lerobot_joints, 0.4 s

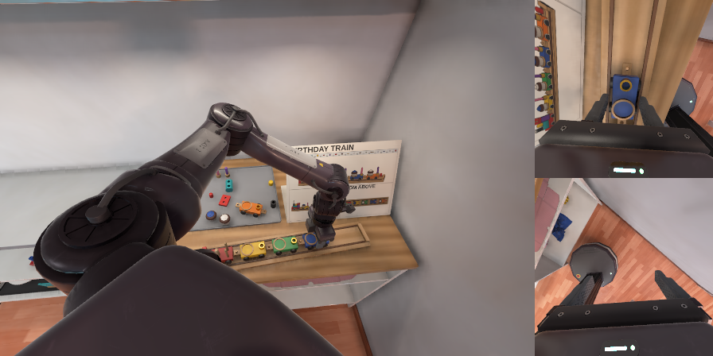R joints 27 122 -29 144 -67 17 133, 264 -362 272, 0 0 -100, 0 -100 0, 110. L joints 80 33 -111 90 -62 -9 110, 467 146 49, 3 -1 -100, -61 -80 0, 55. Torso joints 771. Base. Head 42 48. Camera 113 52 721, 49 45 -74, 67 -74 0
{"right_j1.pos": 26.9, "right_j2.pos": 121.7, "right_j3.pos": -29.4, "right_j4.pos": 144.4, "right_j5.pos": -67.3, "right_j6.pos": 16.9, "right_j7.pos": 132.5, "right_grip.pos": 100, "left_j1.pos": 80.2, "left_j2.pos": 32.9, "left_j3.pos": -110.8, "left_j4.pos": 90.5, "left_j5.pos": -62.3, "left_j6.pos": -9.4, "left_j7.pos": 109.7, "left_grip.pos": 50, "t1.pos": 771.2, "forward.pos": 0.0, "left.pos": 0.0, "turn_left.pos": 0.0, "pan.pos": 42.4, "tilt.pos": 48.0}

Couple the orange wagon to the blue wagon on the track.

{"right_j1.pos": 26.9, "right_j2.pos": 121.7, "right_j3.pos": -29.3, "right_j4.pos": 144.5, "right_j5.pos": -67.4, "right_j6.pos": 16.9, "right_j7.pos": 132.7, "right_grip.pos": 100, "left_j1.pos": 84.4, "left_j2.pos": 41.2, "left_j3.pos": -109.5, "left_j4.pos": 98.1, "left_j5.pos": -65.9, "left_j6.pos": -8.1, "left_j7.pos": 105.4, "left_grip.pos": 56, "t1.pos": 771.2, "forward.pos": 0.0, "left.pos": -0.1, "turn_left.pos": 0.0, "pan.pos": 42.4, "tilt.pos": 48.0}
